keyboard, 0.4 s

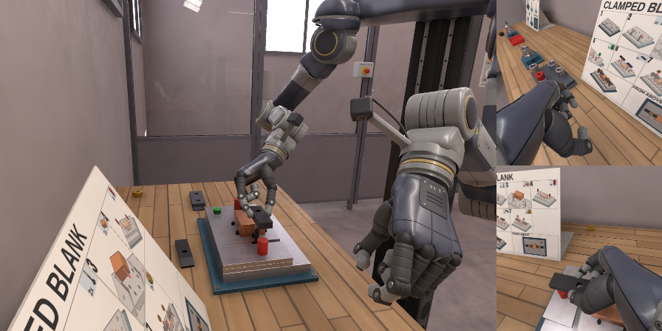R 28 271 623, 15 76 -64, -97 0 -23, 12, tips 16 28 124, 16 64 125, 7 45 63, -10 43 56, -22 41 51. L 138 226 321, -42 91 4, 9 0 100, 22, tips 17 -21 106, 17 -72 108, 6 -44 74, -10 -41 66, -21 -39 59. Base. Camera 1212, 1 27 96, 100 -3 0

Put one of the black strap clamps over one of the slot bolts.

R> d1 f8 x12
